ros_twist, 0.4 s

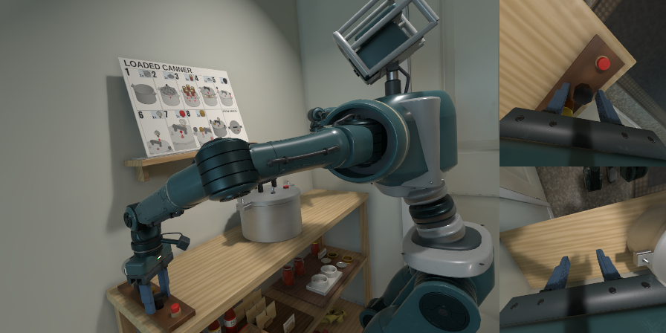R 396 -271 234, -1 0 -100, 0 100 0, 50. L 421 548 33, -2 0 -100, -46 89 1, 50. Base. Camera -151 789 397, 68 -73 -13, -74 -67 -12

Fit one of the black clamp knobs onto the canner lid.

right_twist: {linear: {x: 0.000, y: 0.000, z: 0.000}, angular: {x: 0.00, y: 0.00, z: 0.00}}
right_gripper: {position: 0.050}
left_twist: {linear: {x: 0.000, y: 0.000, z: -0.001}, angular: {x: 0.00, y: 0.00, z: 0.00}}
left_gripper: {position: 0.000}
cmd_vel: {linear: {x: 0.000, y: 0.000}, angular: {z: 0.000}}
